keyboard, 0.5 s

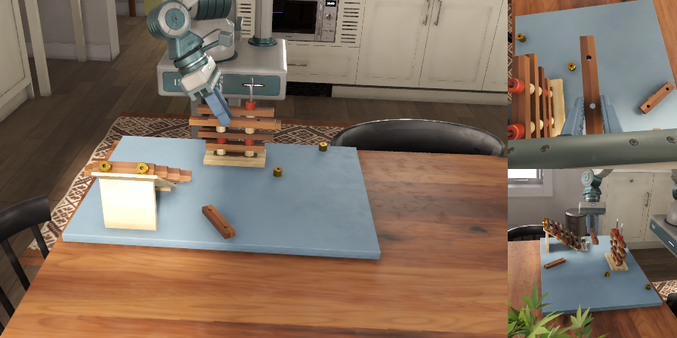R -46 463 1069, 50 86 -7, -10 -1 -99, 21. Camera 1402, 1 48 88, 100 -3 0

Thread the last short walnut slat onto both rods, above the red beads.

> a33 r57 w72 q2 x21
